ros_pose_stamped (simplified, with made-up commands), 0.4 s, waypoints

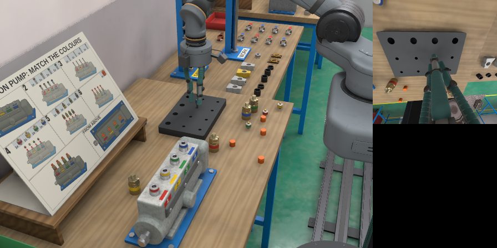R 567 -169 821, 0 0 -100, 66 -75 0, 22. Base. Camera 182 950 1512, 30 -78 -56, -94 -34 -3
pose: {position: {x: 0.5673, y: -0.1686, z: 0.8208}, orientation: {x: 0.936, y: 0.351, z: 0.001, w: 0.000}}
gripper: {position: 0.0219}
base: {forward: 0.0000, left: 0.0000, turn_left: 0.000}

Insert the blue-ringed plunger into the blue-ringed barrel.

pose: {position: {x: 0.5669, y: -0.1691, z: 0.8200}, orientation: {x: 0.936, y: 0.351, z: 0.002, w: 0.000}}
gripper: {position: 0.0068}
